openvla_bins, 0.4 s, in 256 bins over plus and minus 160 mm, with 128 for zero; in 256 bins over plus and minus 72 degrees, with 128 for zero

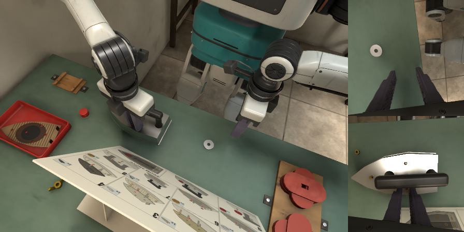R -111 23 596, -1 49 87, 82 51 -27, 15. L 189 30 606, -4 52 85, 41 -77 49, 46. Base. Camera 580, 4 -52 -86

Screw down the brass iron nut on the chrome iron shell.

131 129 128 129 98 79 14 128 128 128 128 128 128 91 128 128 128
